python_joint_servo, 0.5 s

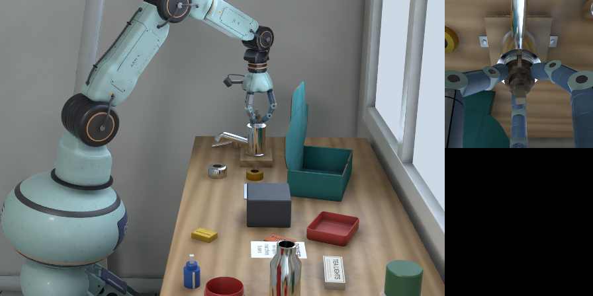R joints -34 23 87 -7 61 -19, 432 296 142, 1 1 -100, 56 83 1, 28, tips 0 -21 145, 20 12 145, -19 11 145. Torso joints 184. Base. Camera 225 -1808 749, 5 95 -32, 100 -5 0
arm.servo_j([-0.600, 0.403, 1.513, -0.119, 1.062, -0.323])
arm.gripper.move(0.028)
arm.move_thumb(0.000, -0.021, 0.145)
arm.move_index(0.020, 0.012, 0.145)
arm.move_middle(-0.019, 0.011, 0.145)
torso.move(0.184)
base.move(0.000, 0.000, 0.000)

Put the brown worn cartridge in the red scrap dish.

arm.servo_j([-0.603, 0.387, 1.501, -0.116, 1.088, -0.324])
arm.gripper.move(0.029)
arm.move_thumb(0.000, 0.015, 0.120)
arm.move_index(-0.022, -0.014, 0.104)
arm.move_middle(0.023, -0.013, 0.105)
